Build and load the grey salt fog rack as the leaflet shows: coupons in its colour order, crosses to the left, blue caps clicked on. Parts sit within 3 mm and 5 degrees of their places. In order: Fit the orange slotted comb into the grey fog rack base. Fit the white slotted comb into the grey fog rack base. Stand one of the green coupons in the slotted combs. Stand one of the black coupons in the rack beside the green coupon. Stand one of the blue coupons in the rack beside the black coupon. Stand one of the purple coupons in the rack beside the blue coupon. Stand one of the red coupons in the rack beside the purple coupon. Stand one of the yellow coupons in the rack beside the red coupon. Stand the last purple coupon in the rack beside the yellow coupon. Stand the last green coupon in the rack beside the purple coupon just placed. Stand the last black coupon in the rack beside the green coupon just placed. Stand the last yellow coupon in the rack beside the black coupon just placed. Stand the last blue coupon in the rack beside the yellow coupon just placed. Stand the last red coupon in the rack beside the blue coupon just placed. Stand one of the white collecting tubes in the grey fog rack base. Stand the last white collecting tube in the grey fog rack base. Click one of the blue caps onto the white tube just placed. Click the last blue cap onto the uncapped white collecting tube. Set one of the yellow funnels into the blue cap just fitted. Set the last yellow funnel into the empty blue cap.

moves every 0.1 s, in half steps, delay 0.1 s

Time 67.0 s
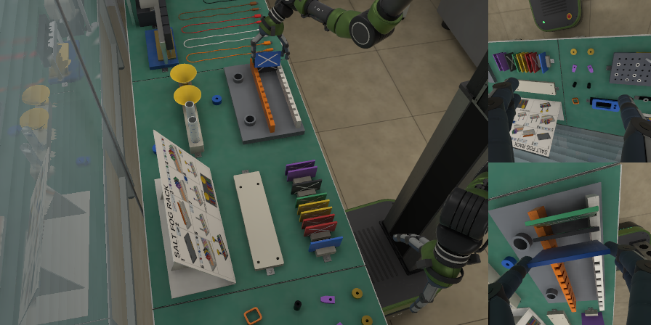C556 R522793571495598481600506508101t500442645i512553648m488569647e593717517 L588732336482596522505523403126t500575645i512426647m488426647e650723388

R505512495
R509510496
R512510495
R510512494
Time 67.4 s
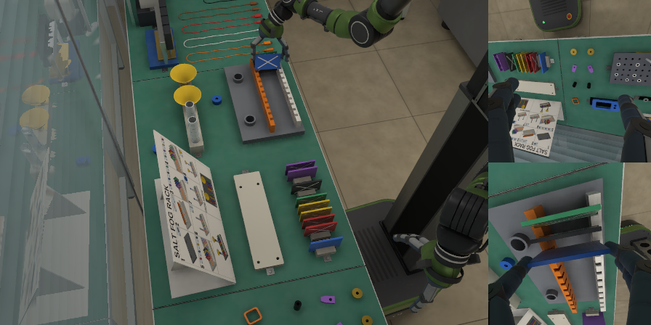C556 R522795570495598480600506507101t500442645i512553648m488569647e593717518 L588732336482596522505523403126t500575645i512426647m488426647e650723388

R504516493501498496500
R498520491502496492500
R495520488503496488500
R495520488503496488500
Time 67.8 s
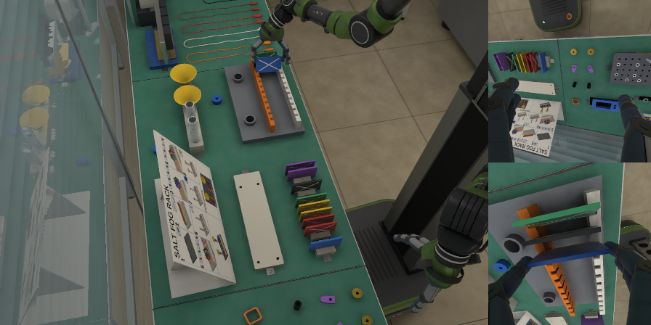C556 R523798569498598480600504508101t500442645i512553648m488569647e592716518 L588732336482596522505523403126t500575645i512426647m488426647e650723388

R496516491502496490500
R499510496
R503506497
hold
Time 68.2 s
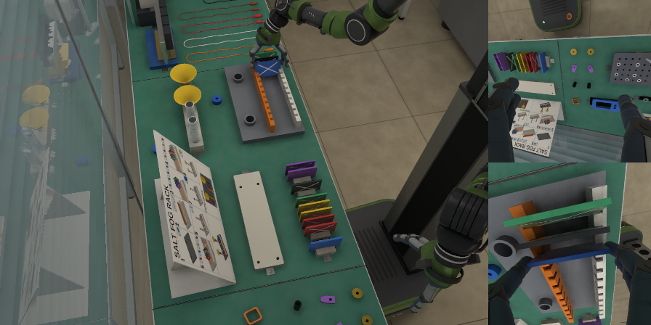C556 R522802568504598481599498510101t500442645i512553648m488569647e590715519 L588732336482596522505523403126t500575645i512426647m488426647e650723388

hold
hold
hold
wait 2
R503498497
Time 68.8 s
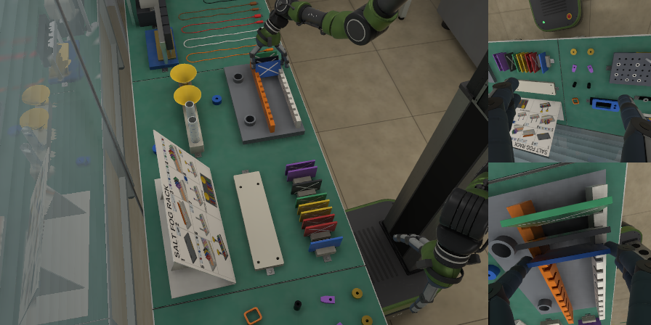C556 R522802568504598481599498510101t500442645i512553647m488569647e590715519 L588732336482596522505523403126t500575645i512426647m488426647e650723388

hold
hold
hold
Rt500490500i500507500
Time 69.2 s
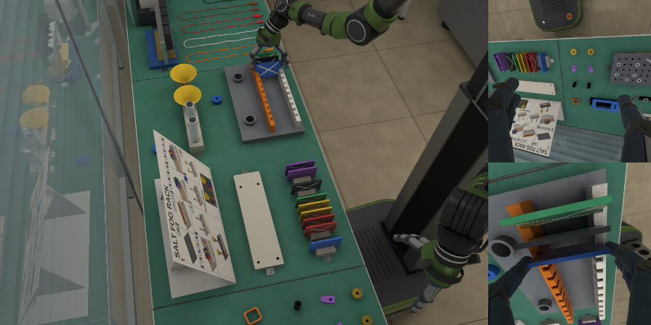C556 R522802568504598481599498510101t500442645i512553648m488569647e590716519 L588732336482596522505523403126t500575645i512426647m488426647e650723388

Rt500487500i500511500
Rt500487499i500512499
Rt500491499i500512498
Rt500499500i500505499
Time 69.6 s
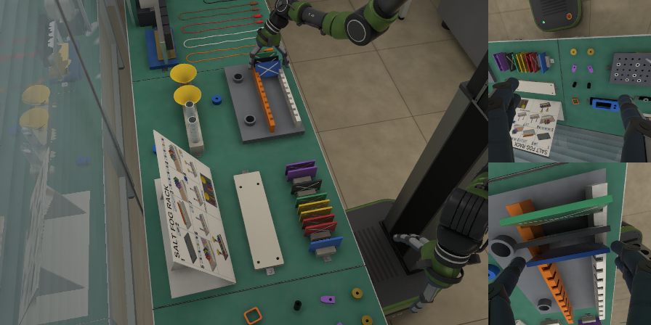C556 R522802567504598481599498510119t500430645i512564647m488569647e590716519 L588732336482596522505523403126t500575645i512426647m488426647e650723388

Rt500504501i500501500
hold
hold
Ri500499500
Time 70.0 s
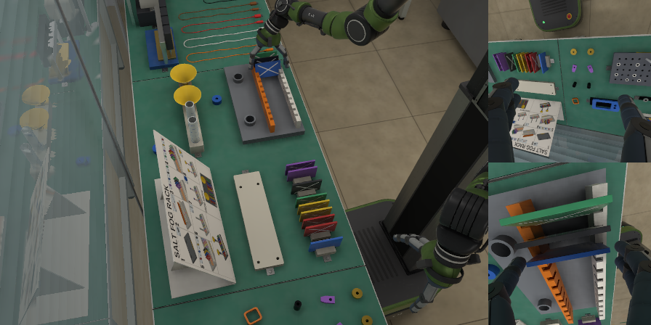C556 R522802567504598481599498510118t500432646i512567647m488569647e590716519 L588732336482596522505523403126t500575645i512426647m488426647e650723388

Rt500501500
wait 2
R500478506t500499500i500501500m500498500
R500456510500500502500
R496430501502500509500
R496420476505502520500
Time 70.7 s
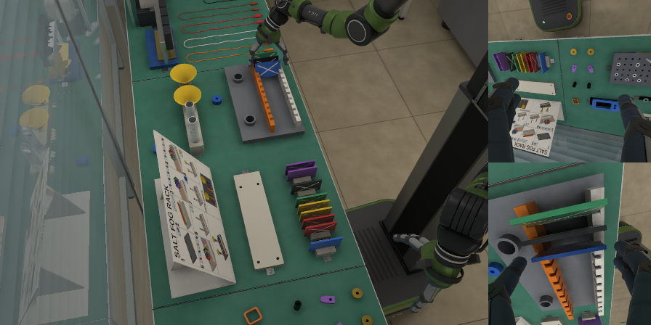C556 R522798569503598481599498510117t500432646i512567647m488567647e590716519 L588732336482596522505523403126t500575645i512426647m488426647e650723388

R495432431516504535500
R496454386525508549500
R495476356532512555500
R494490350533514556500
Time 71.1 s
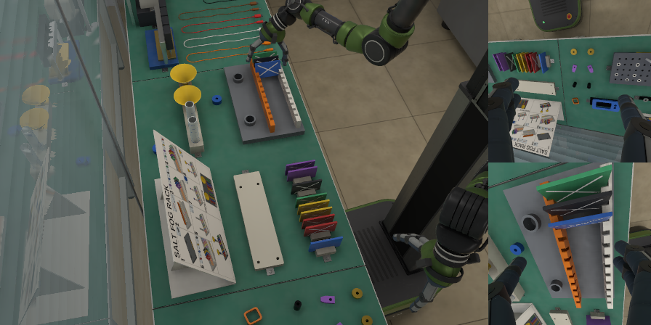C556 R519788557482598492598519508118t500432646i512567647m488567647e602722504 L588732336482596522505523403126t500575645i512426647m488426647e650723388

R493500356533516549500
R495508365531516543500
R495510373528516536500
R500508378523516531500
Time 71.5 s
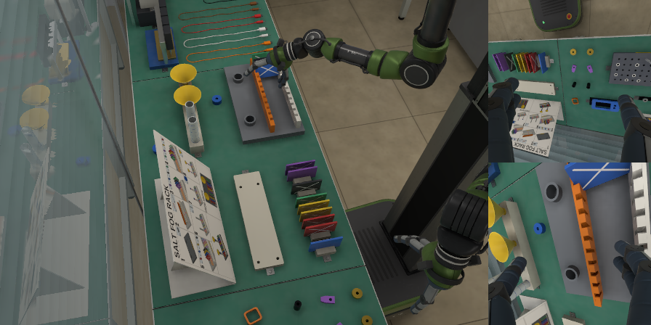C556 R517787532456589513590544506118t500432646i512567647m488567647e625722483 L588733335482596522505523403126t500575645i512426647m488426647e650723387

R512510379520514519500
R524512378515514508500
R536510379509508498500
R544504383502504492500
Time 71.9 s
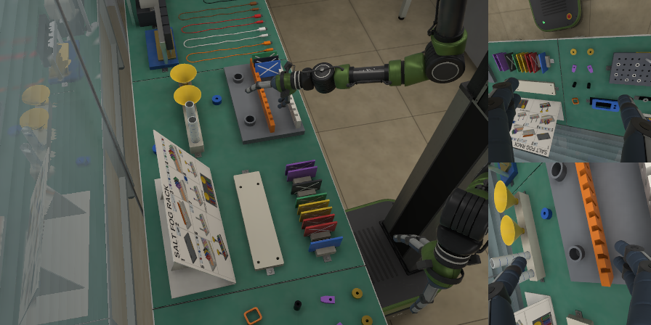C556 R518789511448581527585553505118t500432646i512567647m488567647e640720485 L588732335482596522505523403126t500575645i512426647m488426647e650723388

R553502386498500485500
R565504380493496478500
R571504373491494469500
R576508369491492461500
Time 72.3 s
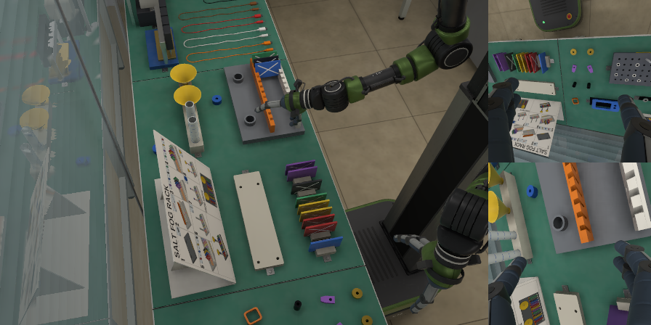C556 R527789491456586526589545504118t500432646i512567647m488567647e645718498 L588732335482596522505523403126t500575645i512426647m488426647e650723388

R577516367491490454500
R575528366490490448500
R566542378490490448500
R551558402493492455500
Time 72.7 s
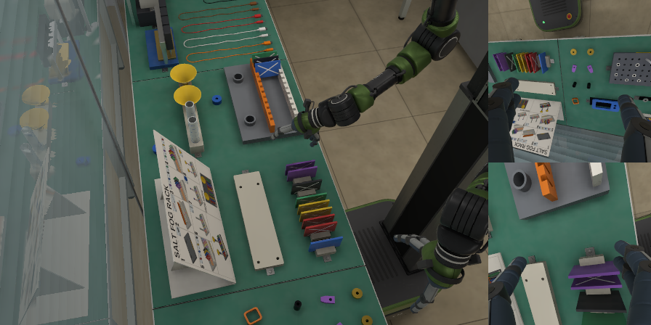C556 R541793468479596521598520507118t500432646i512567647m488567647e638719507 L588732335482596522505523403126t500575645i512426647m488426647e650723388

R533568432496494468500
R517564465497498481500
R505556487
R502548499
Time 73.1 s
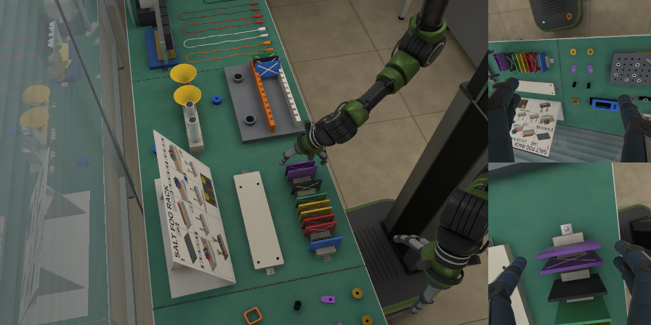C556 R547804456496598518599502510118t500432646i512567647m488567647e628721503 L588733335482596522505523403126t500575645i512426647m488426647e650723388

R500538502
R501524502
hold
hold
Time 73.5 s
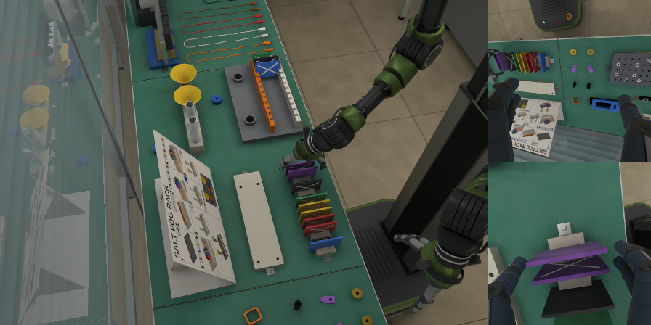C556 R547811456497598518599501510118t500432646i512567647m488567647e626722501 L588732335482596522505523403126t500575645i512426647m488426647e650723388

hold
hold
hold
R500498502
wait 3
Rt500506500i500493500m500502500
Rt500511500i500484502
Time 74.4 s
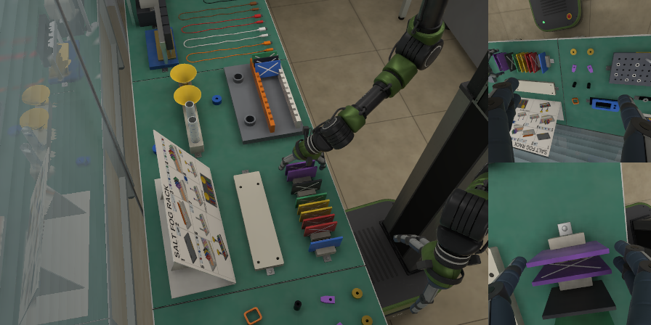C556 R547811457497598518599501510117t500432646i512566647m488567647e626722501 L588733335482596522505523403126t500575645i512426647m488426647e650723388

Ri500484502
Ri500485501
R501500502t500503500i500487500
Rt500506500i500484500
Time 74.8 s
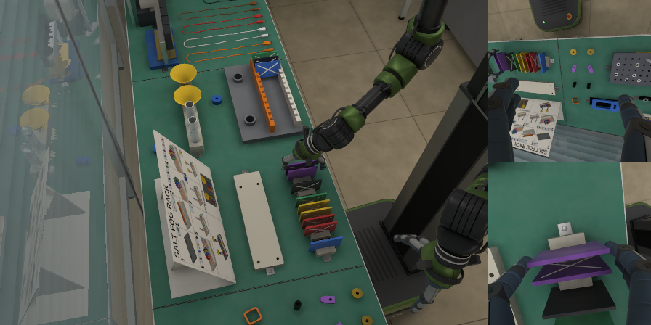C556 R547811457497598518599501510104t500440645i512553648m488569647e626722501 L588733335482596522505523403126t500575645i512426647m488426647e650723388

Rt500509500i500481499
Rt500512500i500478499
Rt500515501i500477499
Rt500518502
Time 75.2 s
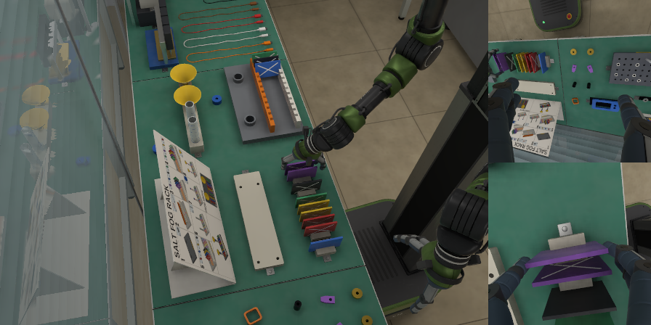C556 R547811457497598518599501510103t500440644i512551648m488569647e626722500 L588733335482596522505523403126t500575645i512426647m488426647e650723388

R502498500
hold
hold
R502476500
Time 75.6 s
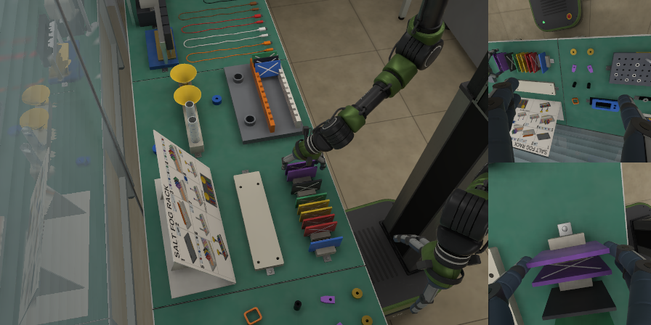C556 R547811457497598518599501510102t500442645i512552648m488569647e626722500 L588733335482596522505523403126t500575645i512426647m488426647e650723388

R502452500
R502428500500498502500
R501414504499498504500
R490402524501502513500
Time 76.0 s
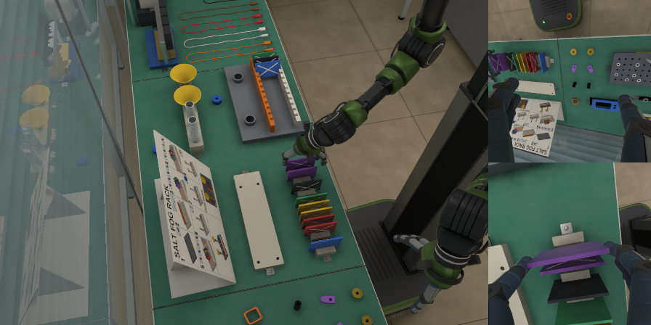C556 R547803457496598517599502511102t500442645i512552648m488569647e628722502 L588733335482596522505523403126t500575645i512426647m488426647e650723388

R477402552504506524500
R458418586509510539500
R445442612511512548500
R433464628512512550500
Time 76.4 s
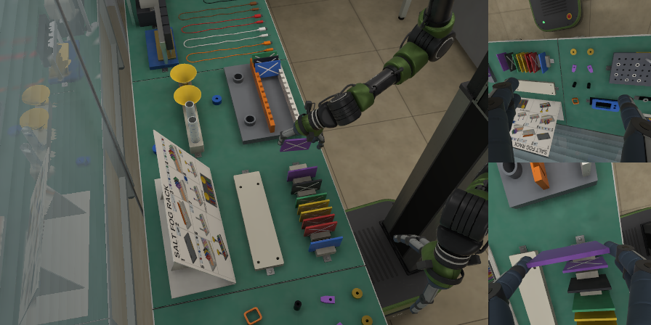C556 R541787466481596520598518507102t500442645i512553648m488569647e635719507 L588733335482596522505523403126t500575645i512426647m488426647e650723388

R427480634515512549500
R425490636516512545500
R427496634515510539500
R432492623512508534500
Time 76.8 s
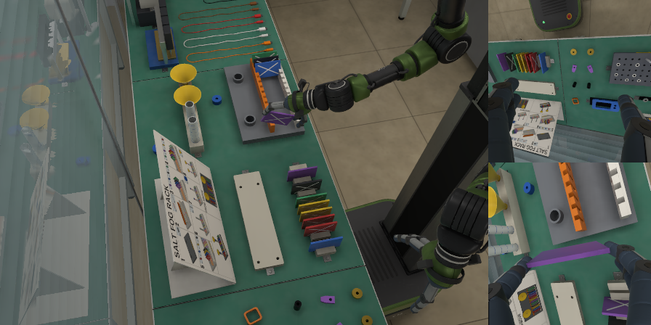C556 R528783490458586529590544502101t500442645i512553648m488569647e645717503 L588732335482596522505523403126t500575645i512426647m488426647e650723388

R439488613511506530500
R449488607508502525500
R465498615501498511500
R483508624495494497500
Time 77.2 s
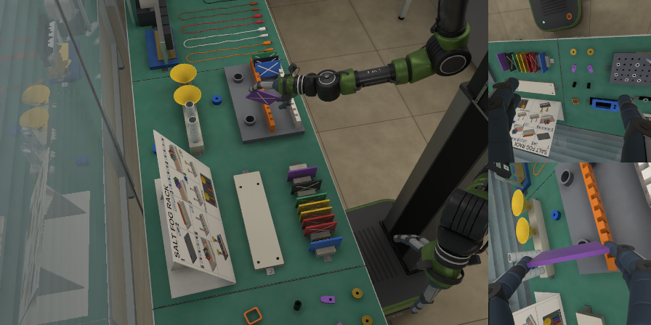C556 R517781509445575535581558503101t500442645i512553648m488569647e643719491 L588732335482596522505523403126t500575645i512426647m488426647e650723388

R503504620487490486500
R516494609481488485500
R527490599476486480500
R530488596473484475500
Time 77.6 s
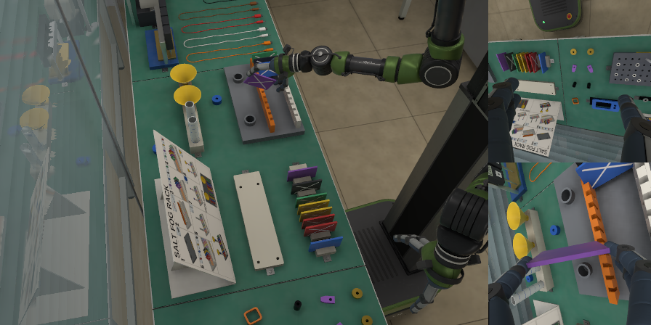C556 R516781529448582525585553503101t500442645i512553648m488569647e636720481 L588732335482596522505523403126t500575645i512426647m488426647e650723388

R529490598469484467500
R525494605467482461500
R520504616463482451500
R513516621460482445500
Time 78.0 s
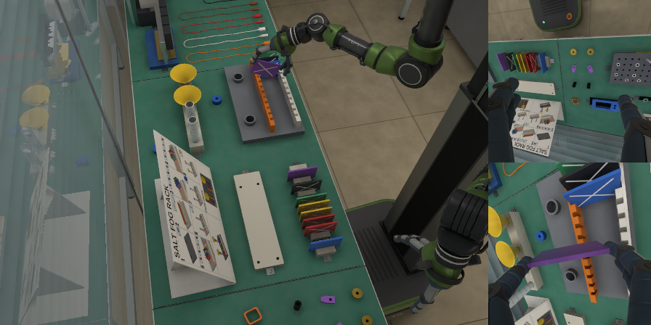C556 R521780546463593504593537504101t500442645i512553648m488569647e622723483 L588733335482596522505523403126t500575645i512426647m488426647e650723388

R510536610466486448500
R505552586474490456500
R504554550484496471500
R503542521493498486500
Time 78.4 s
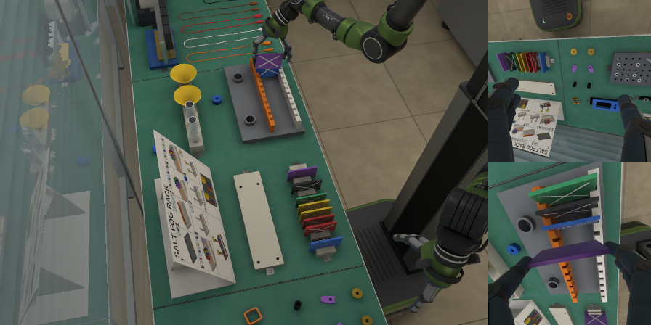C556 R523788563491598483599510507101t500442645i512553648m488569647e601721506 L588732336482596522505523403126t500575645i512426647m488426647e650723388

R503524503
hold
hold
hold
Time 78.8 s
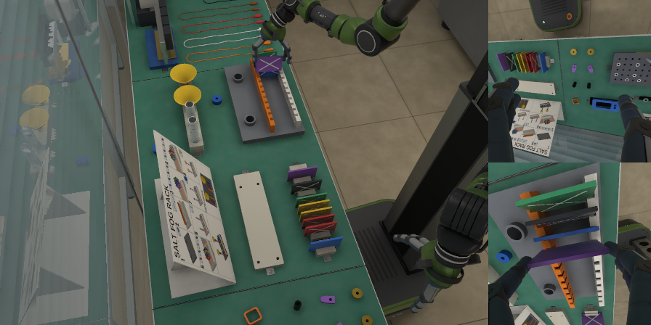C556 R523792565495598482600506507101t500442645i512553648m488569647e597719511 L588732335482596522505523403126t500575645i512426647m488426647e650723388

hold
R500504498497500497500
R501506496493500496500
R503510495
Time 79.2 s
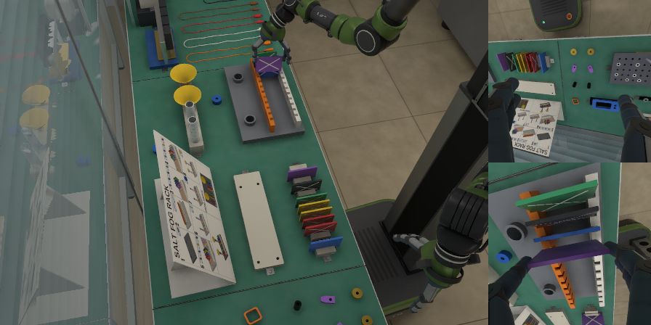C556 R523793565496598481600505507101t500442645i512553648m488569647e597719512 L588732336482596522505523403126t500575645i512426647m488426647e650723388

R505510495
R510510494
R512510495
R510512494
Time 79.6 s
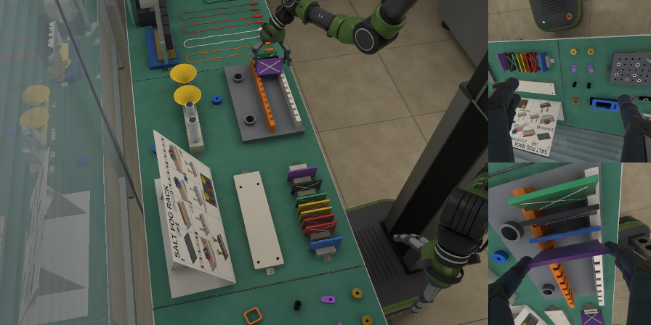C556 R524795564497598479600504507101t500442645i512553648m488569647e596719513 L588732336482596522505523403126t500575645i512426647m488426647e650723388

R505514495500500500500
R500518492501498494500
R497520489502496490500
R495522488503496488500
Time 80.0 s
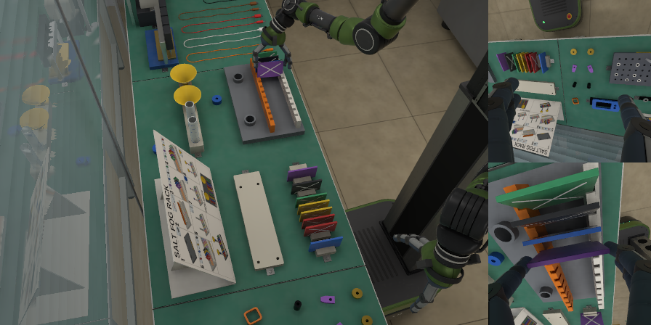C556 R524798563499598479600503508102t500442645i512553648m488569647e596719513 L588732336482596522505523403126t500575645i512426647m488426647e650723388

R496520491502496490500
R498514493
R501508496501498496500
hold
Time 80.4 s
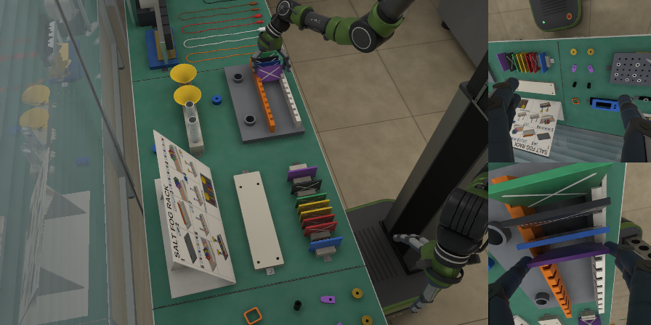C556 R523802561505598480599497510101t500442645i512553648m488569647e593718514 L588732336482596522505523403126t500575645i512426647m488426647e650723388

hold
R502498499
hold
hold
hold
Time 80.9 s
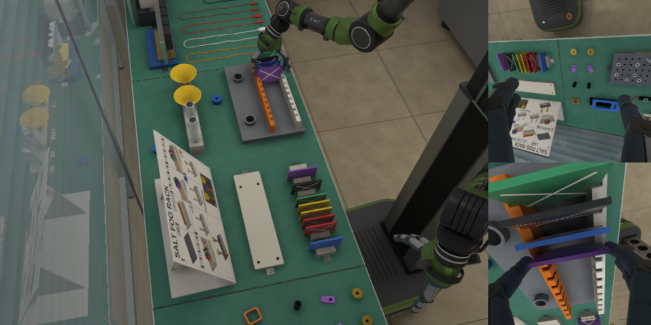C556 R523802561506598480599496510101t500442645i512553648m488569647e593718514 L588732336482596522505523403126t500575645i512426647m488426647e650723388

hold
R503498497
hold
hold
hold
